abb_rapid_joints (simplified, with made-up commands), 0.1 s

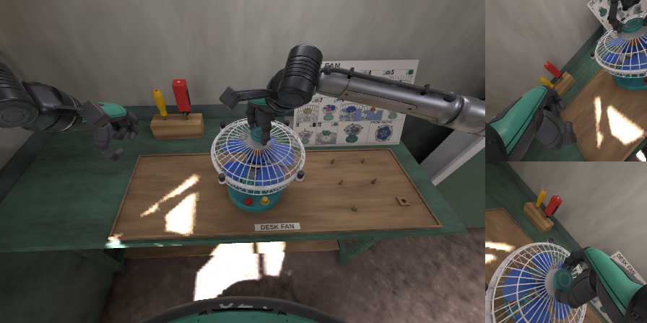R joints 79 40 -81 114 50 -75 58, 474 -41 1077, 1 -2 -100, 95 30 0, 42, tips 15 17 124, 24 74 125, 7 75 125, -9 41 60, -21 40 54. L joints 71 86 -71 133 65 -60 40, 410 253 1090, 0 0 -100, -97 22 0, 14, tips 18 -26 107, 17 -68 108, 6 -43 74, -10 -40 66, -21 -39 59. Torso joints 373. Base. Head 0 49. Camera 88 0 1427, 64 0 -77, 0 -100 0
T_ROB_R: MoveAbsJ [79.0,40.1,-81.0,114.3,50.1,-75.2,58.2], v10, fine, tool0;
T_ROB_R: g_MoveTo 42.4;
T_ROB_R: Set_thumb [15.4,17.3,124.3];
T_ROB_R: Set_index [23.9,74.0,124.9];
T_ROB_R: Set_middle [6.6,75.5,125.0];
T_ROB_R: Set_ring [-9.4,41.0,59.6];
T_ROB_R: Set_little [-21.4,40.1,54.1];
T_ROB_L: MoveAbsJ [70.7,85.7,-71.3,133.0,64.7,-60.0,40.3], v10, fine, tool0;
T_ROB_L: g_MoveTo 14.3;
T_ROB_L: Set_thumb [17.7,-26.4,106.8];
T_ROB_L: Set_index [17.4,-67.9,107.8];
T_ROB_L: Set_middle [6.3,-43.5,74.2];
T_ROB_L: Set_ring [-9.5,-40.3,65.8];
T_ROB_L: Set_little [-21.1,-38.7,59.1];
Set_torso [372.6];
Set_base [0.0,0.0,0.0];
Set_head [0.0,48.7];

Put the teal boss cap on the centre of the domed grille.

T_ROB_R: MoveAbsJ [79.0,39.5,-81.3,114.9,49.5,-76.2,59.0], v40, fine, tool0;
T_ROB_R: g_MoveTo 27.8;
T_ROB_R: Set_thumb [15.9,23.4,123.7];
T_ROB_R: Set_index [23.6,71.3,124.5];
T_ROB_R: Set_middle [6.4,72.9,124.4];
T_ROB_R: Set_ring [-9.5,40.6,60.2];
T_ROB_R: Set_little [-21.1,39.6,54.3];
T_ROB_L: g_MoveTo 14.0;
T_ROB_L: Set_thumb [17.6,-26.5,106.8];
T_ROB_L: Set_index [17.1,-68.3,107.6];
T_ROB_L: Set_middle [6.3,-43.5,74.3];
T_ROB_L: Set_little [-20.5,-38.8,58.3];
Set_base [-0.1,-0.1,0.0];
Set_head [0.0,48.6];
